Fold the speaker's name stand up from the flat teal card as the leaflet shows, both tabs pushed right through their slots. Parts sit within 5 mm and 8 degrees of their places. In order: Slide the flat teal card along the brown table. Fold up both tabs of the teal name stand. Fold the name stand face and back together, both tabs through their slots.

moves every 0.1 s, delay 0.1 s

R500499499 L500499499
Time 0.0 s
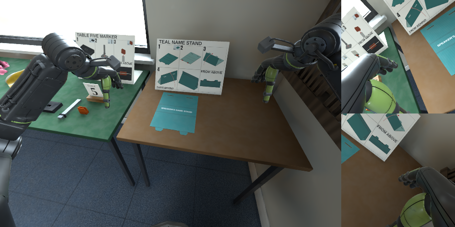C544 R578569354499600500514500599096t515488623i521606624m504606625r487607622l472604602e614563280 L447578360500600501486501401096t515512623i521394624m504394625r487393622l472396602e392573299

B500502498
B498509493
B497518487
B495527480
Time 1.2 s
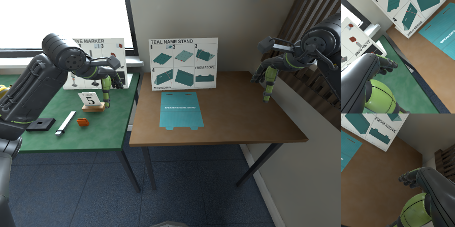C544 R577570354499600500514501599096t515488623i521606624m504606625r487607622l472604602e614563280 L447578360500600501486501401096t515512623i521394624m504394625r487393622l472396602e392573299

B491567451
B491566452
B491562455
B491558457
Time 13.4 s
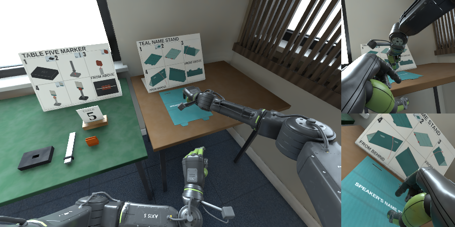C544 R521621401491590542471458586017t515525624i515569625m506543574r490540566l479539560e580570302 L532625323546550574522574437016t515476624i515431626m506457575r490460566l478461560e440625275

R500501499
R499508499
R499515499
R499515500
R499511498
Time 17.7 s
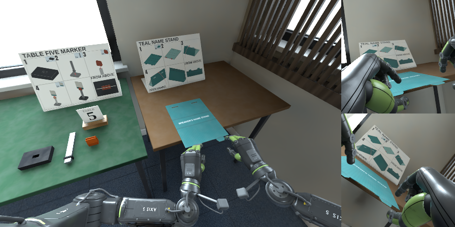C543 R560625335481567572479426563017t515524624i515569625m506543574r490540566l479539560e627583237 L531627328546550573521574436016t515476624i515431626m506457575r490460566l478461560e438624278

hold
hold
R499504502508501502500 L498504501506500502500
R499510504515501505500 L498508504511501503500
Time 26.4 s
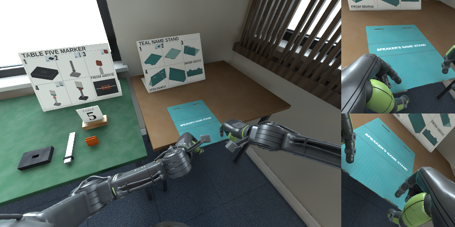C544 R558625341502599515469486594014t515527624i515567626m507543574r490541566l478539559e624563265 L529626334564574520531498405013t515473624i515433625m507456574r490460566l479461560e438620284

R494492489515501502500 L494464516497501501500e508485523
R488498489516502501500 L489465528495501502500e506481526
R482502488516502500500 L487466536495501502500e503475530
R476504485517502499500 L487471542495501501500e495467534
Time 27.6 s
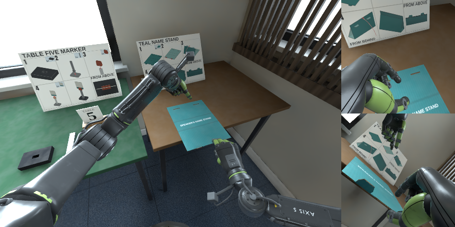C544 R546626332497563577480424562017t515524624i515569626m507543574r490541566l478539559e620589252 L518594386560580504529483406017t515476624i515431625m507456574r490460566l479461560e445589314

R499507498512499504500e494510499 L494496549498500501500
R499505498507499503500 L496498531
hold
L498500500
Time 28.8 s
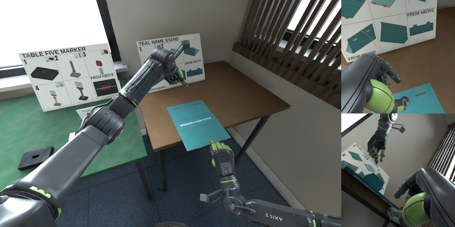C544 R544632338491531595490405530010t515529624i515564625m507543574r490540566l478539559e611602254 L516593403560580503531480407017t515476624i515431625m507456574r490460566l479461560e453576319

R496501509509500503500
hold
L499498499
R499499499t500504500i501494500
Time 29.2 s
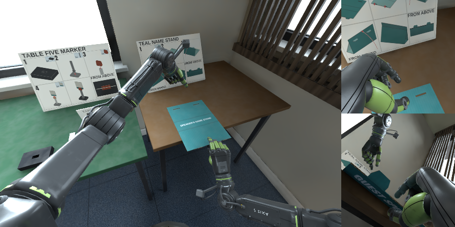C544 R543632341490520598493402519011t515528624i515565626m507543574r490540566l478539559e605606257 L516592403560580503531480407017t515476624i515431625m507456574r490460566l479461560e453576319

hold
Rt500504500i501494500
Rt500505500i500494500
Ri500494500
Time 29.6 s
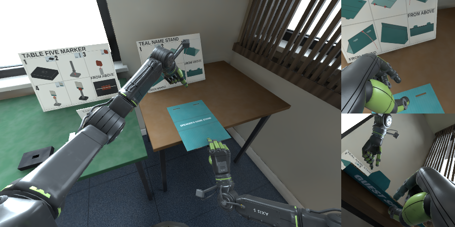C544 R543632342490520597493402520004t515532624i516559626m507543574r490540566l478539559e605606257 L516592403560580503531480407017t515476624i515431625m507456574r490460566l479461560e453576319

Rt500505500i501494500
Rt500505500i501494499
Rt500505500
Rt500505500i500498500
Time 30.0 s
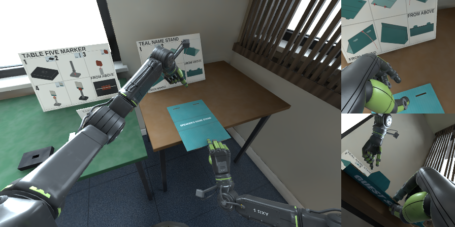C544 R543632342490520597493402520000t515537625i517554626m507543574r490540566l478539559e605606257 L516592403560580503531480407017t515476624i515431625m507456574r490460566l479461560e453576319

Rt500509497i501490497r500501499
Rt502518492i504479491m500500497r500500497l501500498
Rt503527486i506470484
Ri506472485m500500497r500500497l501501497
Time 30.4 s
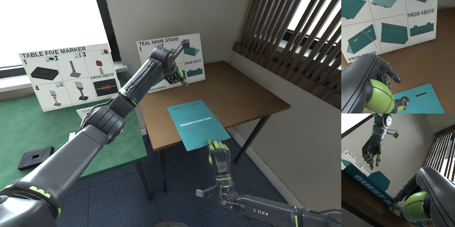C544 R543632342490520598493402519000t515539624i517551626m507543573r490540565l479539558e605606257 L516592403560580503531480407017t515476624i515431625m507456574r490460566l479461560e453576319

R500500499501500500500t503528487i506472485m500500497r500500497
R500505499506500502500t503527487m500500497r500500497l501500498
R499511500512500504500m500500497r500500497l500500498
R498514501515500505500
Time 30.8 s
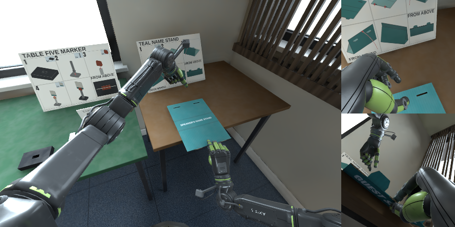C544 R543633342490513599496401513000t516539624i517551625m507543569r490540561l479540555e603607258 L516592403560580503531480407017t515476624i515431625m507456574r490460566l479461560e453576319

R498515502515500505500m500500497r500501497l500500498
R497514504515500505500
R497513505515500505500m500500497r500501497l500501498
R497509503509500503500
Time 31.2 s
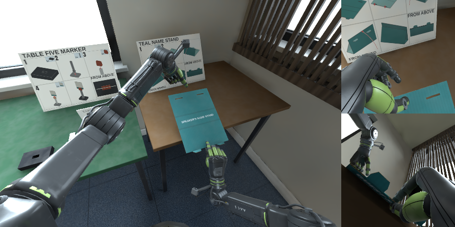C544 R543638343490488599503401489000t516539624i517551626m507543566r490541558l479540553e589616262 L516592403560580503531480407017t515476624i515431625m507456574r490460566l479461560e453576319

hold
R498501501499500500500t502527487m500501498r500501499l500501499
hold
hold
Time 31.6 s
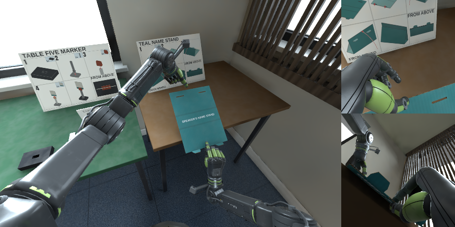C544 R542639344490482598506402482000t516539624i517552626m507544563r490541557l478542552e581618264 L516592403560580503531480407017t515476624i515431625m507456574r490460566l479461560e453576320

Rm500501500r499502499 L500506497497500500500
L502513495495500499500t500496500i500504500
L503516493493500498500t501493499i501507499m500500499r500500499
L503514490492500497500t500496500i500503500m500501500r499500500
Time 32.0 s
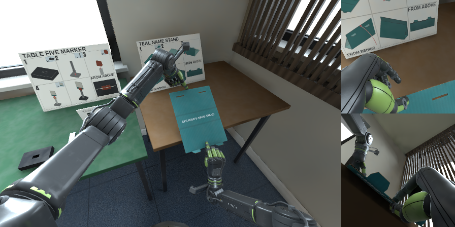C544 R542639344490482598506402482000t516539624i517552626m507545563r490543556l478542551e581618264 L517596402560580499531476408015t515474624i515433625m507456574r490460566l479461560e454576319

L503511487492500497500t501492498i501508498m500500499r500500499l500500499
L503508487493500498500t499502500i499499500m500500501r500500501l501500500
L502504491t500494499i501507498m500500499r500500499l500500499
Lt499504501i499496501m500500501r500500501l500500501
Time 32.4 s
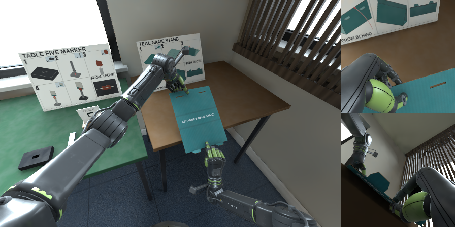C544 R543640343490482598506402482000t516539624i517551626m507545563r489543556l478542551e581618264 L518600397563577491530465411007t515469623i516438624m507456574r490460566l479461559e455579318

R498500501
Lt500499501i500500501
Li500503501
hold
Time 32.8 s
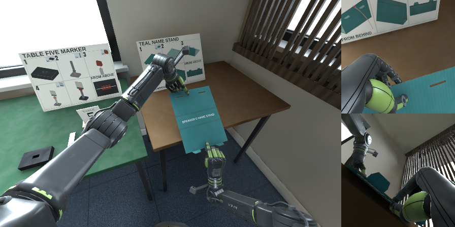C544 R543640343490482598506402482000t516539624i517551626m507545563r489543556l478542551e581618264 L518601397563577490530465411008t515470624i516437625m507456575r490460566l479461560e455579318

L501500498500499499500t500496500i500504500
Lt500496500i501506500
Li501506500
Lt500496500i500501500
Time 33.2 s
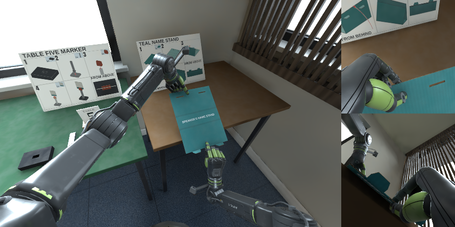C544 R543640343490482598506402482000t516539624i517551626m507545563r489543556l478542551e581618264 L518600397563577490530465411001t515465624i516442626m507456575r490460566l479461560e455579318

Lt500496500
hold
Lt500496500
Lt499496500
L501501499t500496499i501508498m500500499r500500499l500500499
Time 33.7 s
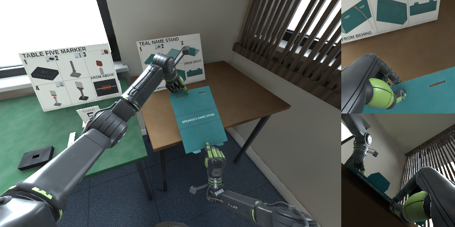C544 R543640343490482598506402482000t516539624i517551626m507545563r489543556l478542551e581618264 L518600397563577490530465411000t516461624i516442626m507456575r490460566l479461560e455579318

Lt501486494i503518493m500500497r500500497l500500497e498499501
Lt503477488i505528487
Lt503474487i505527486m500500497r500500497l501500497
Li505526487m500500497r500500497l501499498
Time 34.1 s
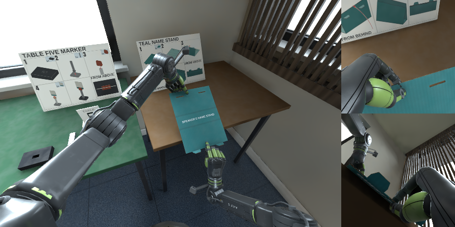C544 R543639343490482598506402482000t516539624i517551626m507545563r489543556l478542551e581618264 L518600397563577490530464411000t516459624i516445625m507456572r490460564l479461558e454578319

Lm500500497r500500497l500499498
Li504524488m500500497r500500497l500500498
R499497500494500498500 L500505501t502474487m500500497r500500497l500500498
R499491499487500495500 L498512504
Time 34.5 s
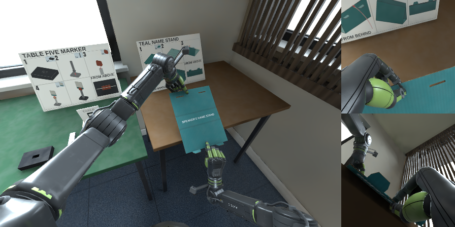C544 R543639343490482598506402482000t516539624i517551626m507545563r489543556l478542551e581618264 L518600397563577489529464411000t516459624i517446625m507456569r490460561l479459555e454578319

R500487498482500494500 L498517504m500500497r500499497l500500498
R500486498480500493500e542478491 L499518503
R499486500480500493500e536477494 L500517500t502475488m500500497l500500498
R499487501481500493500 L501515498
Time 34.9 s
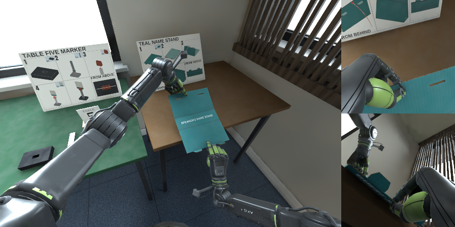C544 R543636342490505599499400505000t516539624i517551625m507545563r489543556l478542551e597612260 L517606399563577490529464411000t517458623i517446625m507456565r491459558l479459554e454579318

R498488502481500493500 L502511496m500499498r499499498l500499498
R498491503481499493500 L503507495
R498491503481499493500 L502502495
R498491503481500493500t501527488i506471485 L502498495501499500500
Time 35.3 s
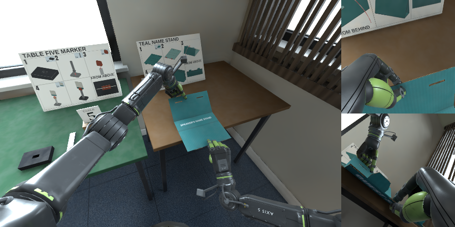C544 R543632342492533594490406532000t515539624i517551625m507545563r489543556l478542551e608603257 L517610398563577490529464411000t516458623i517446625m507455563r490458556l479458552e454581317

R498487504481500494500 L502497495502499500500
R498483504481500494500e513478508 L501497495503499500500
R497480505480500493500 L501496495503499500500
R497477507479499493500 L501496496504500501500
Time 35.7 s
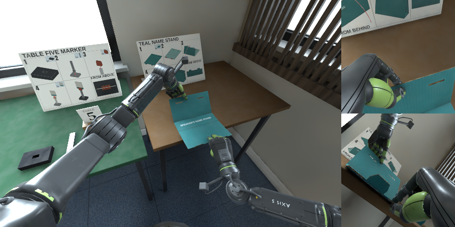C544 R543627343496557582482419555000t515538625i517550625m507545563r489543556l478542551e614595257 L518609396562578492530466411000t516458623i517446625m507455563r490458556l479458551e453583317

R495474511480499493500 L501495495505500501500t502483493i502516493m500500499r500498499l500500499
R494472515481500493500 L501494494505499501500
R492472519481500494500t501529486i505474486e493467536 L501494492504499501500r500499500
R490473524481500494500e488465539 L502493491504500501500t502482492
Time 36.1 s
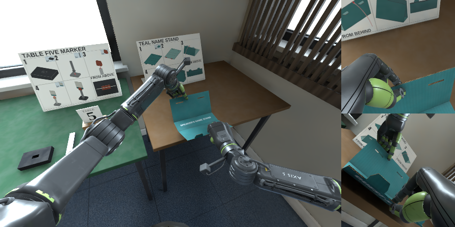C544 R542618347502578563475440576000t515537625i517549625m507545563r489543556l478542551e616584266 L519608394561579497531473409000t516458624i516446625m507455562r490457555l478458551e451586316

R488477529483500495500t502530486e483469538 L502494490504500501500
R487482531487500496500e480475534 L502496491504500501500t503481492i503517493
R487489533490500497500 L502496491504500501500t503478490i504520491
R487494534492500497500 L502496491504500501500t504476488i505522489
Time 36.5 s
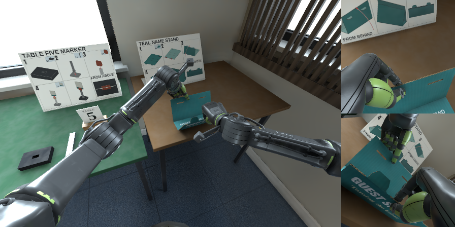C544 R538609359509590543471461587000t515539624i517549625m507545563r489543556l478542551e610571282 L520606391559581502532479408000t515458623i516446625m507455562r490457556l478458550e449588314

R491498525 L501497493t504474487i505523488
R496500511499500500500 L501498496501501500500t504477489i504521490
R499500501500500500500 L501500498t504474487i505522489
hold
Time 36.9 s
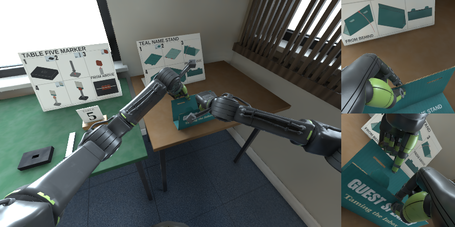C544 R534608369511593535470469590000t514540624i517550625m507545563r489543556l478542551e603568290 L520604389558581505532483407000t516458623i517447624m507455562r490457556l478458550e448590314

hold
R500497499508498503500t503519492i504480491 L499501501500498500500
R500494498515496506500t501506498i501494498 L499502503500496500500
R500492497518496507500t500499500i500501500 L500502502500496500500
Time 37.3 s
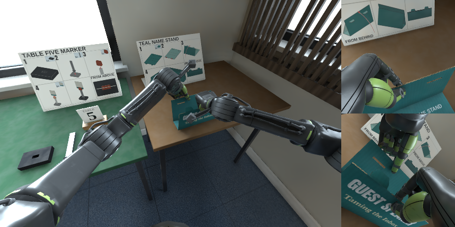C544 R535607369510592539470466589000t514539624i517550625m507545563r489543556l478542551e604569289 L520605389558581506533483407000t516458623i517447624m507455562r490457556l478458550e448590314

R499493499518497506500t500498500i500503500 L501502500
R498495501518498506500t501497500i500506500m500500501 L500502499499499500500
R498497501518498507500t502485499i498522500m500499505r500499502l500500503e502524486
R498500502518499507500t502484499i498520499m500499504r500498506l501498505
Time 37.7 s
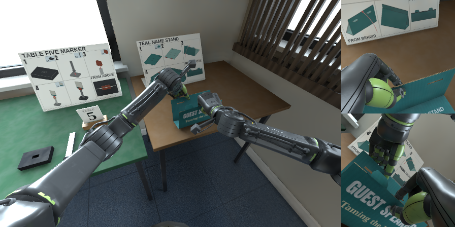C544 R534604370500579561471441576000t513534624i517554625m507545563r489543556l478542551e607578282 L520605390558581508536483408000t516458623i517447624m507455562r490457556l478458550e449590314

R498501503517500507500t503485499i499512500m500499507r500498504l501497505
R497503504517500507500t503491499i500501500m500500504r500498506l501498504
R497504505518500507500m500500506r500499505
R496505506518500507500t502499500m500499503l500500502
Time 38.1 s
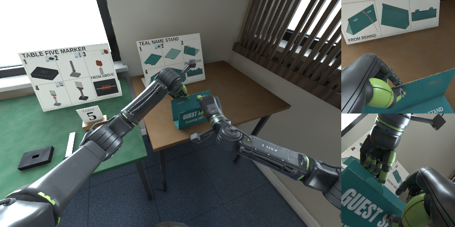C544 R533604372492560579477421558026t515517623i515571626m507544570r490541561l478539556e606590276 L520605390558581508536482408000t516458623i517447624m507455562r490457556l478458550e449590314

R497506506517500507500t502501501m500500502l500500502e482527492
R497510505515500506500t501503501m500500501r500500501
R497514503512500505500t500504501
R499518498504500502500t500503501
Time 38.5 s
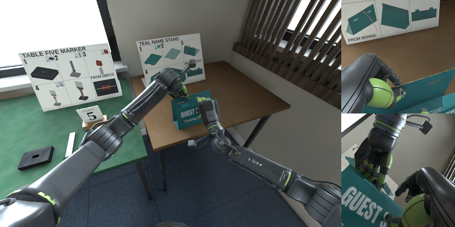C544 R532606375487538592485408536025t516517624i515570626m507544573r490540565l478539559e599602272 L520605390558581508536483408000t516458623i517447624m507455562r490457556l478458550e449590314

R502519494495500498500t500502501
R502514495489500495500t500501501
R501508499486500494500
R500503500490500496500t499500500
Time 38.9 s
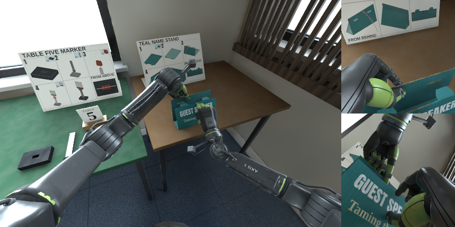C544 R532613374488542590484410540020t516522624i515570626m507544574r490540566l478539559e598604270 L520605390558581508536483408000t516458623i517447624m507455562r490457556l478458550e449590314

Rt499501500
Rt499502500i499499500
hold
hold
R499499502498500499500i500499499 L501501498
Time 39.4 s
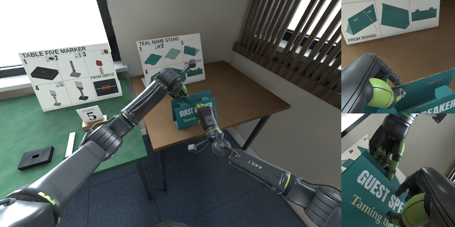C544 R532615374489550586481414548018t515523625i515570626m507544574r490540566l478539559e600602270 L520605390558581508536482408000t516458623i517447624m507455562r490457556l478458550e449590314

R498499503496500498500 L501501496
R498499502496500498500 Lt505473487i504521490
L500501498
hold
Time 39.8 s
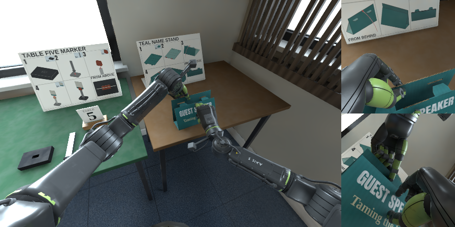C544 R532615375490554584479417551018t515524625i515569625m507544574r490540566l478539559e600601272 L520605389558581508536483408000t516458623i517447624m507455562r490457556l478458550e449590314

hold
hold
Ri500500501
L500501498
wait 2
Ri500501500
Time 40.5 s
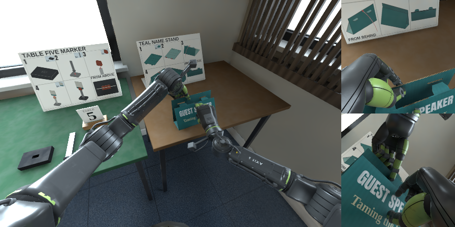C544 R532615375490554583479417552018t515524625i515569626m507544574r490540566l478539559e600601272 L520605389558581508536483408000t516457623i517447625m507455562r490457556l478458550e449590314

hold
L502501496
L503500493
L503500491
Ri500501500 L503500492
R499499500499500500500 L503500491500500500500
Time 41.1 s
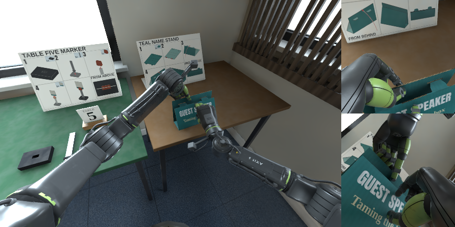C544 R532615375490554583479417552018t515524625i515569626m507544574r490540566l478539559e600601272 L521604387558581508536483408000t516457623i517447625m507455562r490457556l478458550e449591313

L504500489
R499499500499500499500i500501500 L504501489
L503501491
L503502493
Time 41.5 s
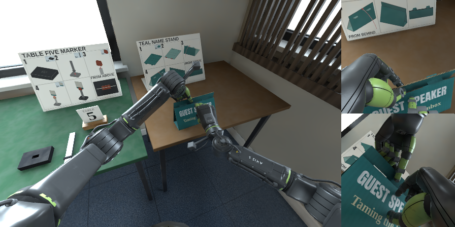C544 R532615375491555583479418553018t515524625i515569625m507544574r490540566l478539559e600600273 L523604383558581508537483408000t516457624i517447625m507455562r490457556l478458550e449592312

R499500501499500500500i500502500 L502502494
hold
hold
Ri500503501
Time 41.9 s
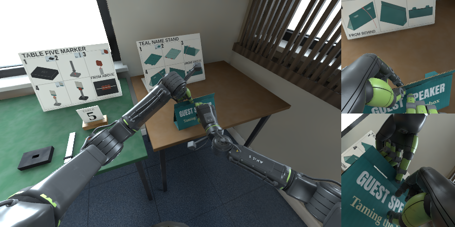C544 R532615375491556582478418553017t515524625i515568625m507544574r490540566l478539559e600600273 L523604382558581509537483409000t516457623i517446625m507455562r490457556l478458550e449593312

hold
R500500500i499504501 Lt505480490i503517492
R500499498 L500501499t502493498i501506498
R500497495 L500500501t500501500i500499500
R500493490 L499499501t500503500i500496500
R501489485i500499500 L499498500t500504499i499494500
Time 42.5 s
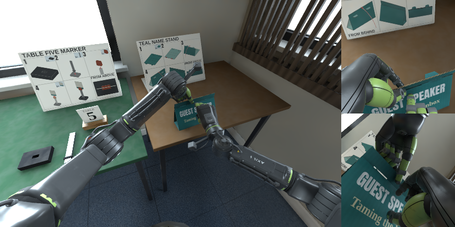C544 R532614373491556582478418554019t515524625i515571626m507544574r490540566l478539559e601600272 L523604382558581508536483408000t516460624i517446625m507455562r490457556l478458550e449592312

R502486480i500498500 L499496500t500515500i499485500m500501505r500502504l500502504
R503483477e514492492 L499492500i499488500m500501504r500501504l500501503
R503482475e514490492 L499482499i499492501m500501508r500502507l501502506e500489506
R502482475e513491492 L499471499m499500506l500501502
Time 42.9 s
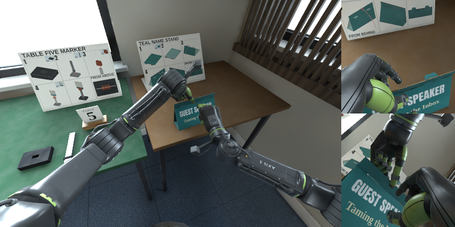C544 R533608365491556582478418554018t515524625i515570626m507544574r490540566l478539559e605598269 L523602382558581508536482409013t516473624i516432625m507456566r490458559l478459553e449592312

R502484477 L499462500m499500506r500500504l501502503
R502486480 L499457499m500501503r500500502l501501503
R501489485 L499461499m500500502r500500502l501500504
R500492489 L500469499m500500502l500500502
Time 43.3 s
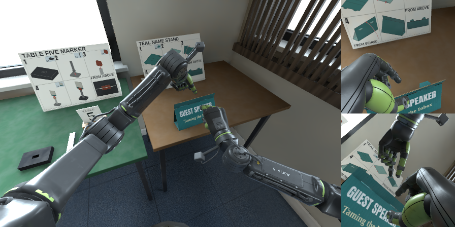C544 R534602356491556582478418554018t515524625i515570626m507544574r490540566l478539559e611594265 L523586382558581508536483408016t516475624i515431626m506457573r490459564l479461558e451584316

R500495494 L499482500r500500502l500500501
hold
L499499499
hold
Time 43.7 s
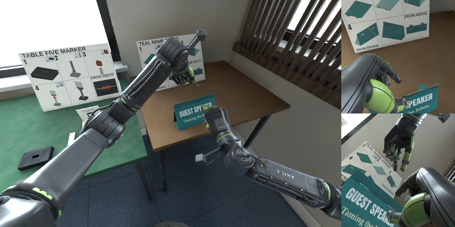C544 R534601354491556582478418554018t515524625i515570626m507544574r490540566l478539559e612594264 L523580382558581507536482408016t516475624i515431626m506457574r490459566l479461559e453579318

hold
hold
hold
hold
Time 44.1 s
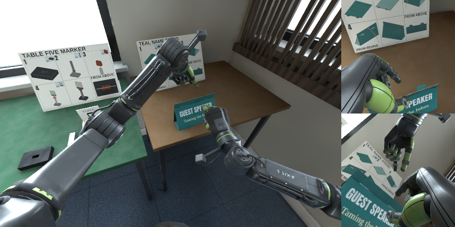C544 R534601354491556582478418554018t515524625i515570626m507544574r490540566l478539559e612594264 L523580382558581508536483408016t516475624i515431626m506457574r490459566l479461559e453579318

hold
hold
hold
hold
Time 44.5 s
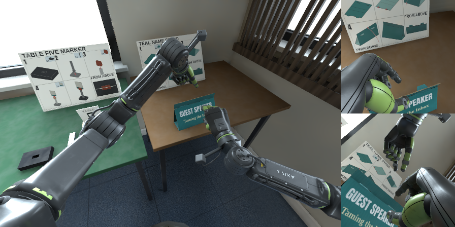C544 R534601354491556582478418554018t515524625i515570626m507544574r490540566l478539559e612594264 L523580382558581508536483408016t516475624i515431626m506457574r490459566l479461559e453579318

done
